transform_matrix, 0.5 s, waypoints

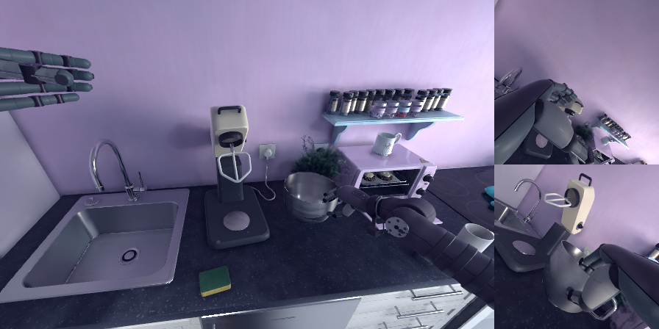R 566 -351 178, 45 26 -85, 72 46 52, 0, tips 17 31 139, 21 47 140, 4 45 139, -12 45 136, -27 57 120. L 368 173 660, 34 -93 -14, -93 -35 4, 114, tips 15 24 137, 21 -109 141, 4 -109 141, -13 -110 136, -28 -111 118. Camera 60 -12 700, 85 -10 -53, -11 -99 0
right matrix: -0.530 0.720 0.448 0.566 0.848 0.461 0.262 -0.351 -0.018 0.519 -0.855 0.178; gripper: 0.000; thumb: 0.017 0.031 0.139; index: 0.021 0.047 0.140; middle: 0.004 0.045 0.139; ring: -0.012 0.045 0.136; little: -0.027 0.057 0.120
left matrix: 0.087 -0.935 0.344 0.368 -0.118 -0.353 -0.928 0.173 0.989 0.040 -0.141 0.660; gripper: 0.114; thumb: 0.015 0.024 0.137; index: 0.021 -0.109 0.141; middle: 0.004 -0.109 0.141; ring: -0.013 -0.110 0.136; little: -0.028 -0.111 0.118

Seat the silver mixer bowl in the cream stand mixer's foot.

right matrix: -0.683 0.593 0.426 0.562 0.729 0.591 0.346 -0.235 -0.047 0.547 -0.836 0.180; thumb: 0.014 0.057 0.129; index: 0.019 0.033 0.133; middle: 0.005 0.039 0.135; ring: -0.012 0.042 0.134; little: -0.027 0.055 0.120
left matrix: 0.086 -0.935 0.344 0.367 -0.117 -0.353 -0.928 0.173 0.989 0.040 -0.140 0.660
